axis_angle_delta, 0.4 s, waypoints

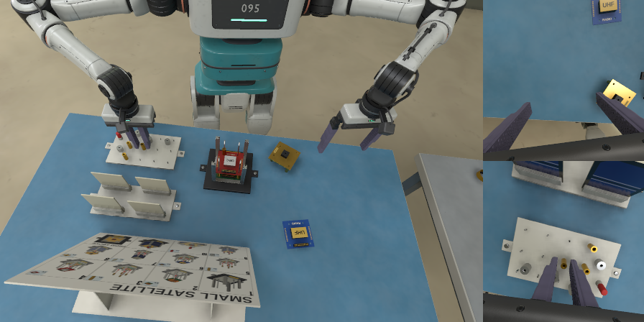R 331 -345 887, 0 0 -100, -9 -100 0, 24. L 449 269 988, 0 0 -100, 0 -100 0, 128. Base. Camera 834 -138 1603, -50 13 -86, 12 99 8

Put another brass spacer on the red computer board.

right position: 0.0 0.0 0.0; rotation: 0.79 -0.62 -0.03 0.4; gripper: 0.0
base: 0.0 0.0 0.0
